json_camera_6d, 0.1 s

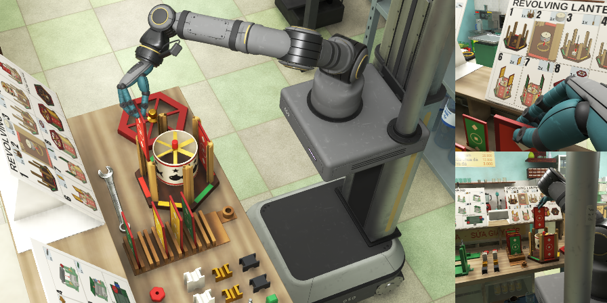R -200 -88 1606, 18 97 19, -92 23 -32, 1, tips 13 31 105, 18 44 106, 4 44 106. Base. Camera 1507, 1 -62 -78
{"arm": {"position": [-0.200, -0.088, 1.606], "rotation": [0.357, 0.114, -0.927, -0.916, 0.235, -0.324], "gripper": 0.001, "thumb": [0.013, 0.031, 0.105], "index": [0.018, 0.044, 0.106], "middle": [0.004, 0.044, 0.106]}, "base": [0.000, 0.000, 0.000]}

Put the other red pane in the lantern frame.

{"arm": {"position": [-0.200, -0.078, 1.617], "rotation": [0.356, 0.115, -0.927, -0.917, 0.235, -0.323], "gripper": 0.000, "thumb": [0.014, 0.037, 0.103], "index": [0.017, 0.041, 0.104], "middle": [0.004, 0.041, 0.104]}, "base": [0.000, 0.000, 0.000]}
